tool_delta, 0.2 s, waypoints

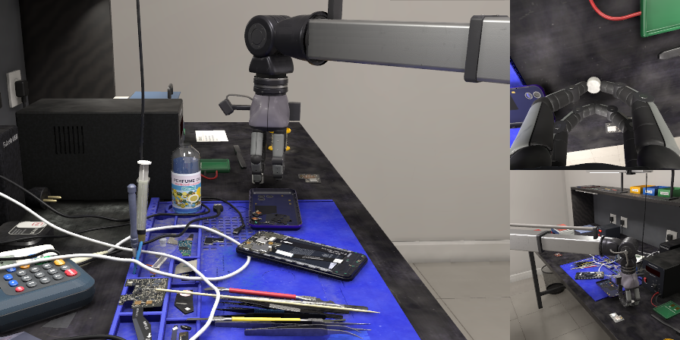R 28 290 990, 0 100 1, 11 0 99, 14, tips 18 -16 144, 18 14 143, -18 5 140, -18 -5 140. Camera 1087, 0 27 96, 100 -1 0

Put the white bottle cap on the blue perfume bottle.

R499501477500500500486t500526486i500463477m500475483r500525483
